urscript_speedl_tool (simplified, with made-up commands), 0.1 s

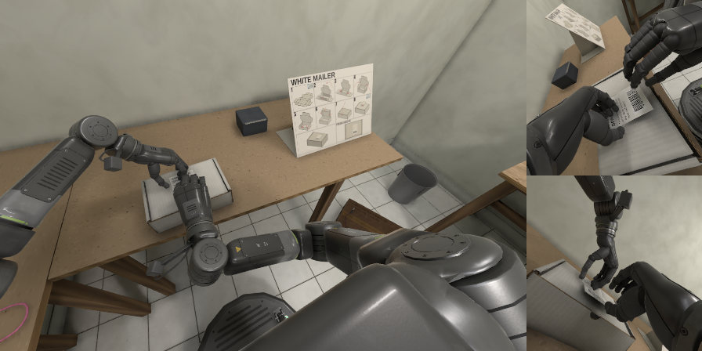R -189 443 302, -23 64 73, -34 -75 56, 25, tips 14 26 124, 21 66 126, 4 67 126, -13 67 122, -27 69 109. L -261 469 359, 4 99 -12, -84 -3 -54, 30, tips 15 -25 125, 21 -71 126, 4 -69 125, -12 -70 121, -28 -72 110. Base. Head -27 46. Camera 1340, 3 77 64, 100 -3 0

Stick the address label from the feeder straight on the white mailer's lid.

right: speedl(in_tool([-0.169, 0.034, -0.040, 0.00, 0.00, 0.00]), a=5)
right: rq_move(191)
right: set_thumb([0.000, 0.000, 0.000])
right: set_index([0.000, 0.000, 0.000])
right: set_middle([0.000, 0.000, 0.000])
right: set_ring([0.000, 0.000, 0.000])
right: set_little([0.000, 0.000, 0.000])
left: speedl(in_tool([0.000, 0.000, 0.000, 0.00, 0.00, 0.00]), a=5)
left: rq_move(169)
left: set_thumb([0.000, 0.000, 0.000])
left: set_index([0.000, 0.000, 0.000])
left: set_middle([0.000, 0.000, 0.000])
left: set_ring([0.000, 0.000, 0.000])
left: set_little([0.000, 0.000, 0.000])
set_base([0.000, 0.000, 0.00])
set_head([0.00, 0.00])
